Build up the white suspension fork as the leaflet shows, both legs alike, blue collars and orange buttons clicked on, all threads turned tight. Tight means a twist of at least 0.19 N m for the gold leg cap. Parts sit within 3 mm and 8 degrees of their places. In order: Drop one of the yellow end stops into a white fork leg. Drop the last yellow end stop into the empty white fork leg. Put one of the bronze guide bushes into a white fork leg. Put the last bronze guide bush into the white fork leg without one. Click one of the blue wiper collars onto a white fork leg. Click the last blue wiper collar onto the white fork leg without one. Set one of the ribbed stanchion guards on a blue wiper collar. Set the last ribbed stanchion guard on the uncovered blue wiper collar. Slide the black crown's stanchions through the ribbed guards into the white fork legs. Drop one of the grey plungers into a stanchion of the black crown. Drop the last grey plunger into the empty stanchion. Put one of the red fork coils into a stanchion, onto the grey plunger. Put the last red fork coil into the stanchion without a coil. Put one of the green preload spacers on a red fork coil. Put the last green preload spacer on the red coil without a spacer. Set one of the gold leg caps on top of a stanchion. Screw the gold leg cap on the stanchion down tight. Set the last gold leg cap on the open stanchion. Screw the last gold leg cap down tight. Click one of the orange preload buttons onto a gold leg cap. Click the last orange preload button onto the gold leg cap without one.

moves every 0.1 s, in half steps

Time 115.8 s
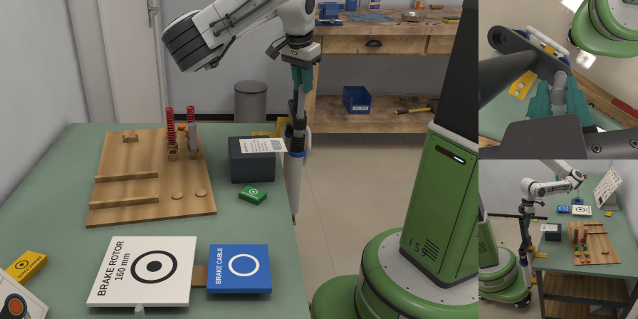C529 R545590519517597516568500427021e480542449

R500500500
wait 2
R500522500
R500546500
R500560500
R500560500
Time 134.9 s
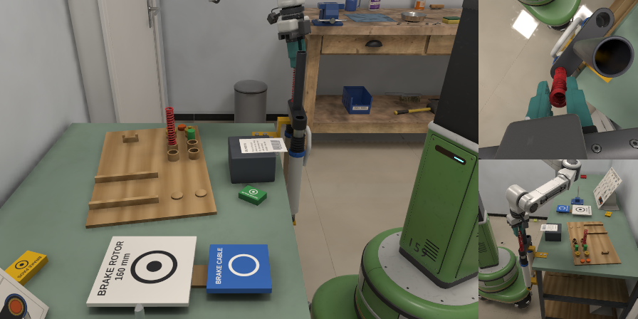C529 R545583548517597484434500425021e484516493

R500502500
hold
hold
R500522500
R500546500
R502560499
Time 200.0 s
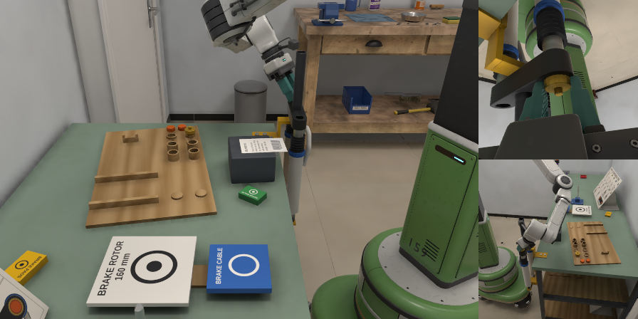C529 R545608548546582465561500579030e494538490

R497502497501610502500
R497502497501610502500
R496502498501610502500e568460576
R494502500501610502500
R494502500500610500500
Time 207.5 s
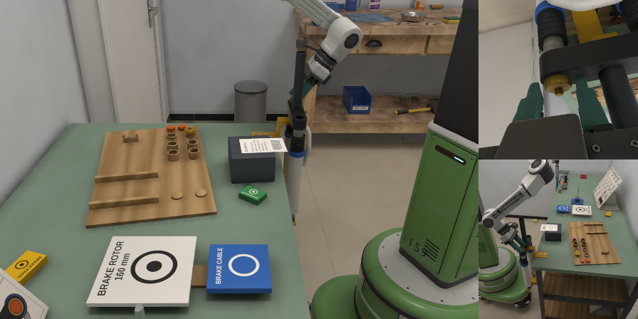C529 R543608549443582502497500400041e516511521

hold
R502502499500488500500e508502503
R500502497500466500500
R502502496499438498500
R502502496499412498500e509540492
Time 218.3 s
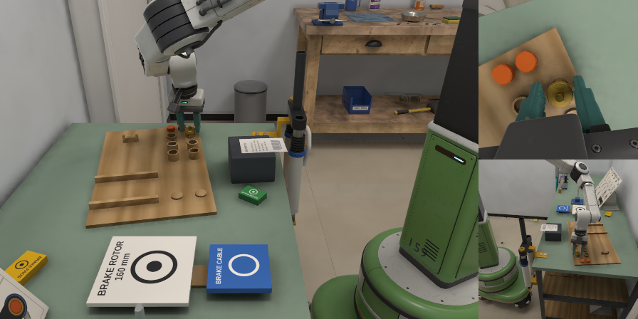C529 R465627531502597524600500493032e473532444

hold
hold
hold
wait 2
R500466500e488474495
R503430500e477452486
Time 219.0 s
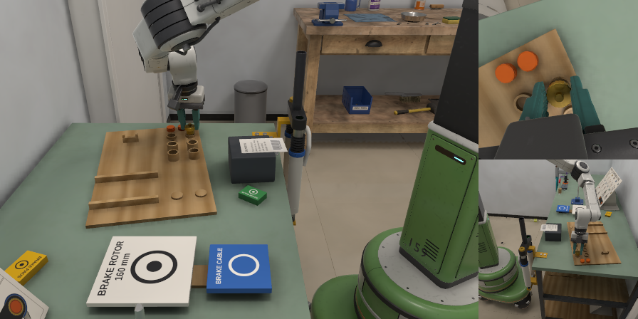C529 R465622531501597524600500493030e472530443

R509404495500496500500e472440477
R522398489499490498500e475440471
R541404477499480498500e480442465
R565424468500472500500e487454464
R578452462500466500500e494474466
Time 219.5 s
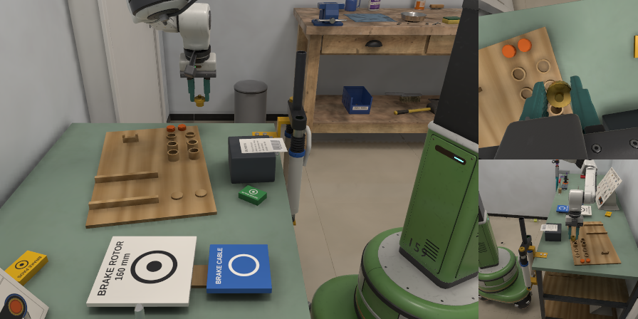C529 R476599525497597525600501509030e467515435

R585476458499464498500e501494473
R587490457499462498500e504510480
R585498455500462500500e508522485
R587500454500462500500e512534490
R588500455499460498500e515542495
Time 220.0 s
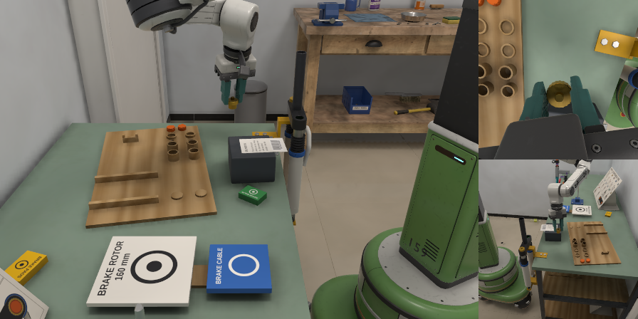C529 R496597515490597523592500540030e468518429

R587500457499460498500
R588500458500462500500
R590500464500462500500
R592500475498462501500e533572541
R596498501498462501500e540578574
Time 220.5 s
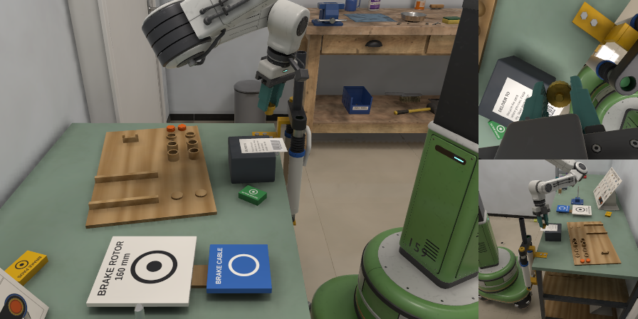C529 R523597505482597517569500572030e475534433

R597498527500466500500e553584595
R590500555500474500500e559574611
R579504569500480500500e548538623
R554522556500486500500e535516589
R532538533e524514540
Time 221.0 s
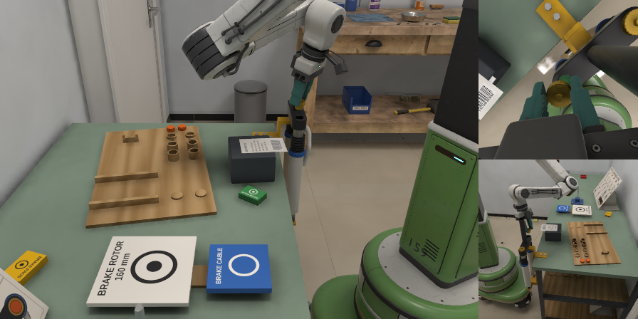C529 R542600518479597512553501585030e487549460

R512530514502498499500e512512508
R504512505
hold
hold
R500512500
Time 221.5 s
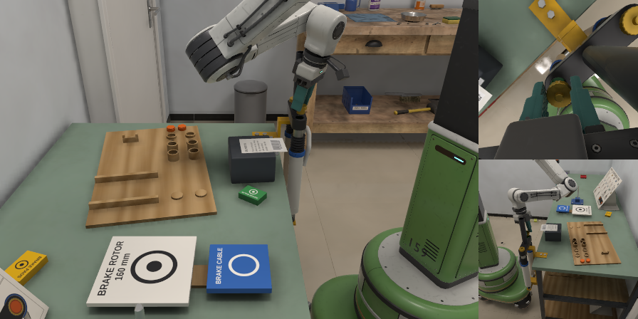C529 R543603519480597513553500585030e489551461

R499524498
R499526498
R498522501
R501514502
hold
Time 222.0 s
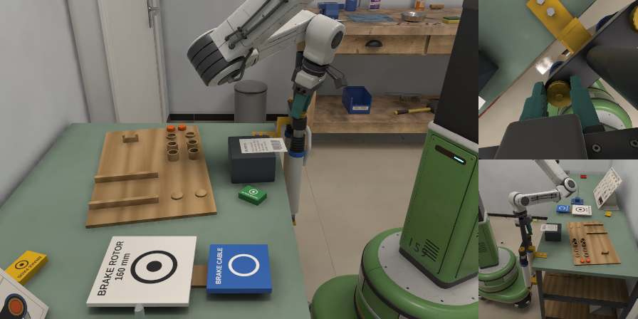C529 R543609519479597513553500585030e490552459

hold
R501500502500522500500
R503500503500548500500e469462511
R504500505500576500500
R504500505500596500500e448422519
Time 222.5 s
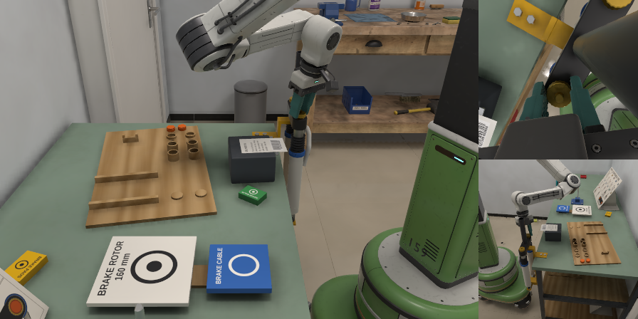C529 R543609519484597519577500564030e484545461

R505500503500606500500
R504500502500608500500e454406527
R506500500500608500500
R504500499500608500500e473400545
R506500498500608500500
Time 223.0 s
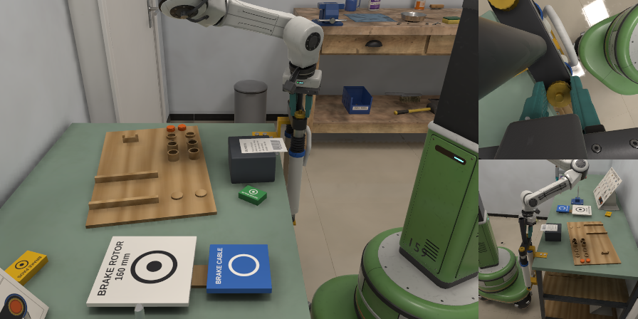C529 R545609520509597522592500461030e473521469

R503500497500604500500
R503500497500586500500e506426556
R502500499500562500500
R500500500500534500500
hold
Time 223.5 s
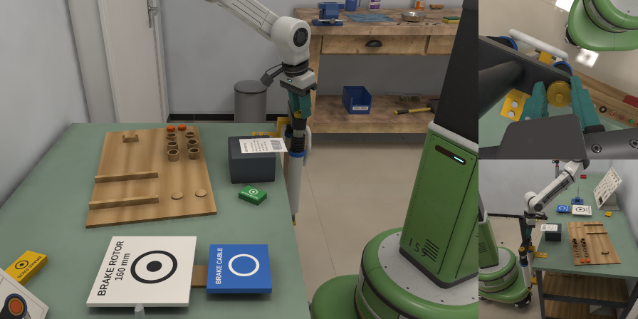C529 R546609519520597514556500417030e473504480

hold
hold
R498500501500500500511
hold
hold
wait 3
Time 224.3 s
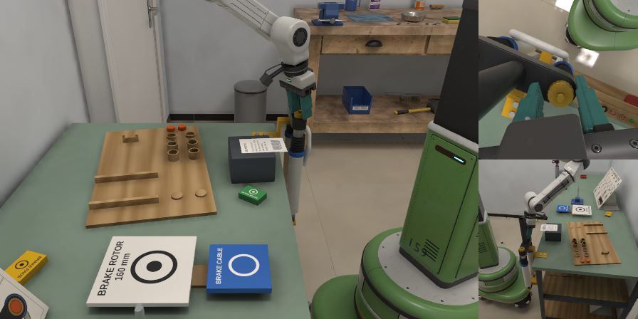C529 R545609519520597514556500417041e473504480

R500500500500488500500
R500500500500466500500
R501500502500440500500e495546467
R497500503498414501500
R495500504498398501500
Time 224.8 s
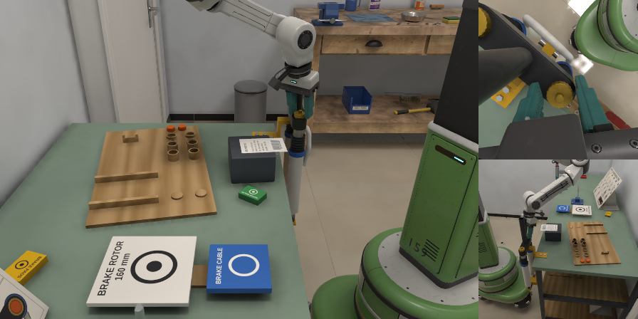C529 R545609520513597520584500446041e473513473

R494500502501392502500e516598449
R496498501501392502500
R496498501501392502500e536592469
R494500500500392500500
R495500497500392500500e551586482
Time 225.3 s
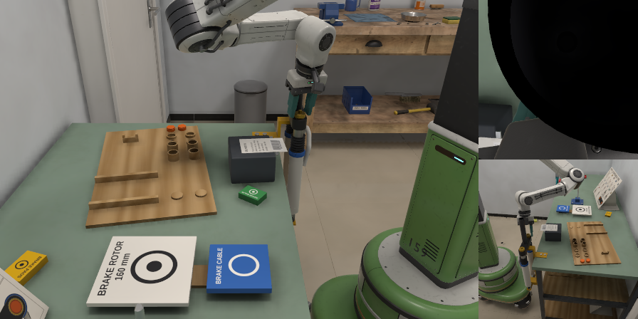C529 R543609520490597522591500542041e480539462

R498500494498404501500
R499500496500426503500
R499500498501454502479
R499500498500480500500
R500500500
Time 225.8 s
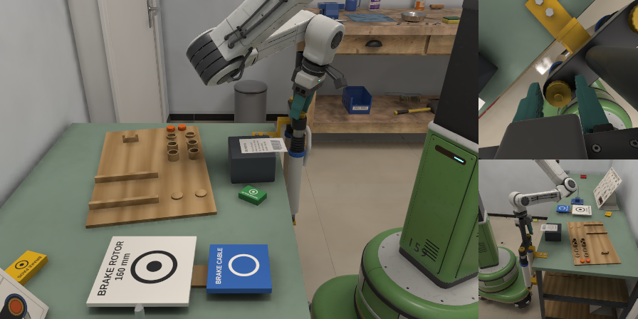C529 R543609519480597513553500585041e490552459

hold
hold
R500500500500500500500
R501500502500512500500e491486505
R501500502500532500500
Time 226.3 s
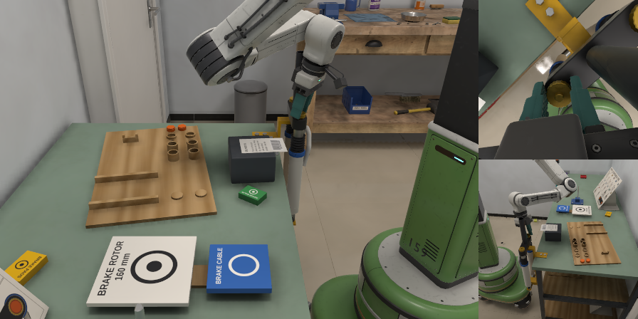C529 R543609519480597513554500584030e489551460

R503500503500560500500
R504500505500586500500e451432516
R505500503500602500500
R505500503500608500500e451410526
R506500500500608500500
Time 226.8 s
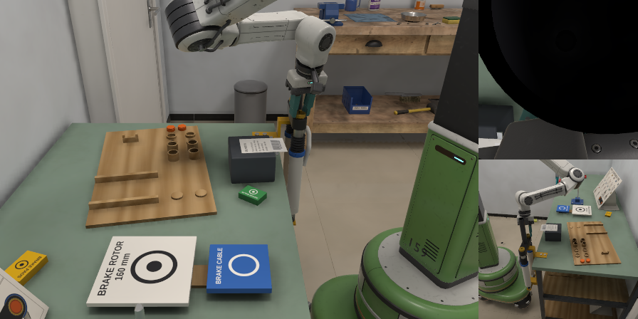C529 R544609520495597523598500520030e478533464

R506500500500608500500e467402539
R506502498500608500500
R506502498500608500500e491402560
R503500497500596500500
R502500499500576500500
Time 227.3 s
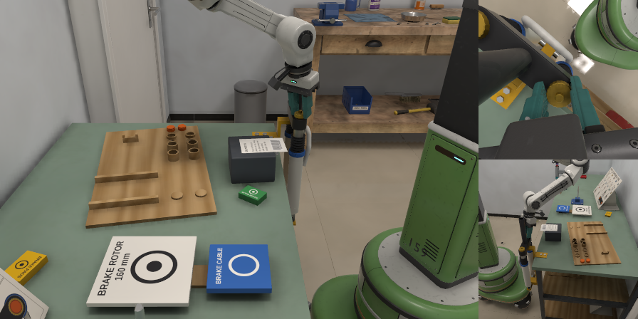C529 R545609519515597519578500437030e473508477

R502500499500548500500e507456536
R500500500500522500500
hold
hold
R500500500500500500511
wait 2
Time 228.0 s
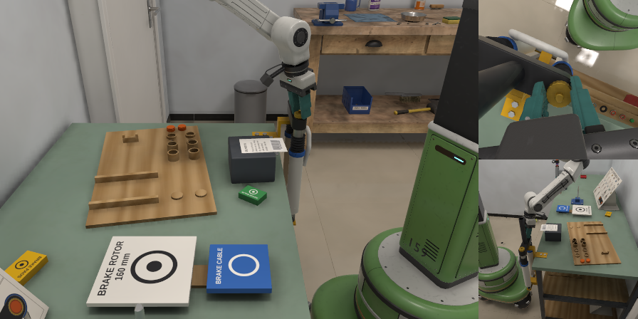C529 R545609519520597514556500417030e474503481

hold
hold
hold
R501500502500496500500
R500500503500478500500
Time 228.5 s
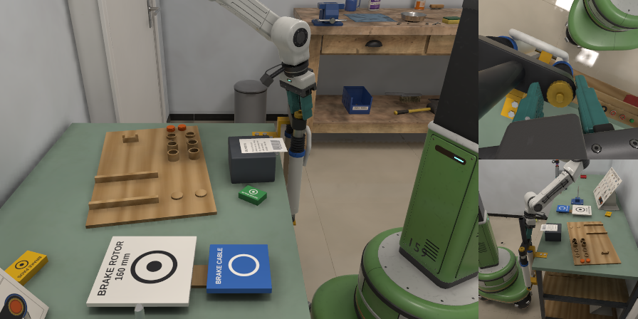C529 R545609519520597514557500418041e474503481

R498500501500454500500
R498500501500426500500
R497500503500404500500e500582445
R496500501500394500500
R496500501501392502500e522596455
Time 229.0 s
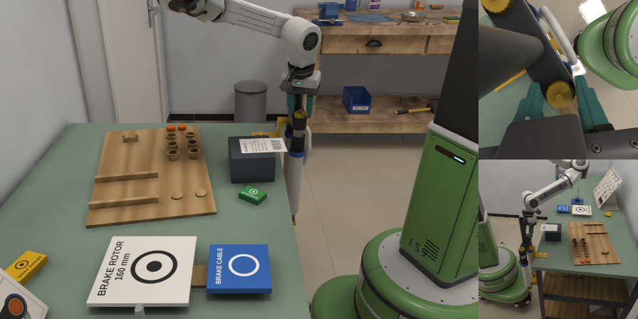C529 R545609520507597523596499473041e473521469

R496500501501392502500
R494498500500392500500e540592473
R495498497500392500500
R495500497498396501500e554582485
R497500497498414501500
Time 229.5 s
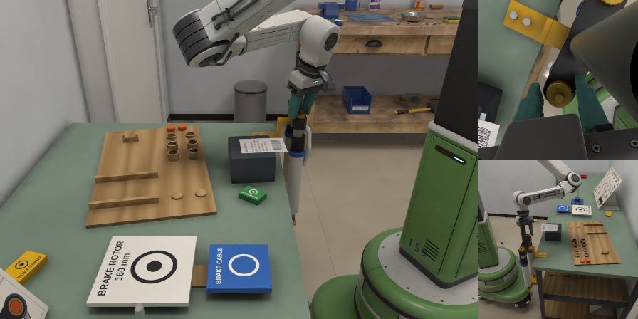C529 R543609519485597518575500566041e484545461

R500500497500438503479
R500500497501468502500
R500500500500490500500
hold
hold
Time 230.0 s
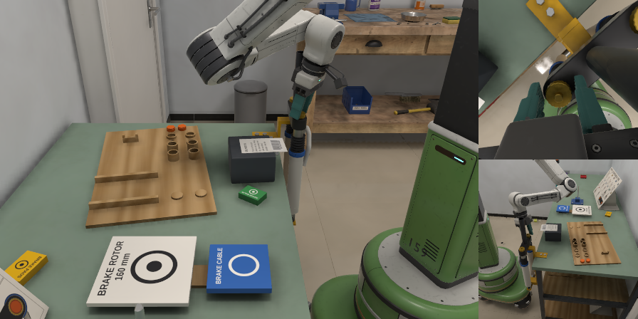C529 R543609519480597513553500585035e490551460

hold
R500500500
hold
R500500500500504500500
R501500502500522500500e485480507
R503500503500546500500
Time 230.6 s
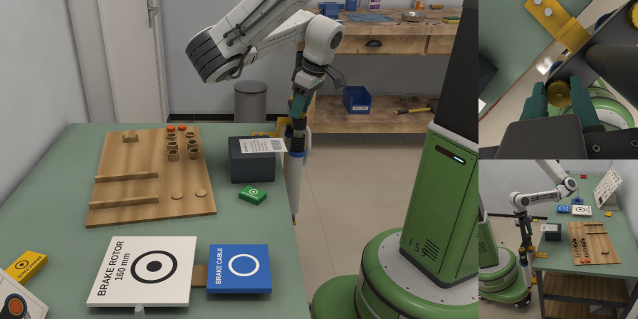C529 R543609519480597513556500583030e488550460

R503500503500574500500e456442514
R505500503500596500500
R505500503500606500500e450414522
R506500500500608500500e455406528
R506500500500608500500
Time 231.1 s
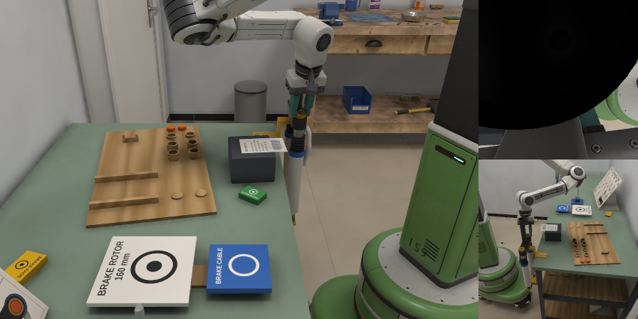C529 R544609520497597524600500510030e476530465

R504500499500608500500e474402544
R506502498500606500500
R505500496500604500500e498406562
R503500497500586500500
R502500499500562500500
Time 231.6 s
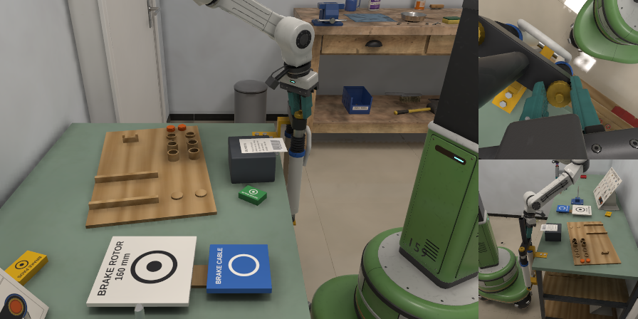C529 R545609519518597516567500426030e473506479

R500500500500532500500
R498500501500512500500
hold
hold
R498500501500498500511
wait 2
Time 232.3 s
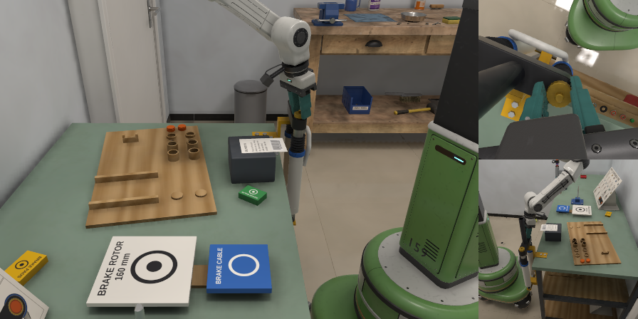C529 R545609519520597514556500417030e474503481

hold
hold
hold
R500500500500496500500
R500500500500478500500e499516490
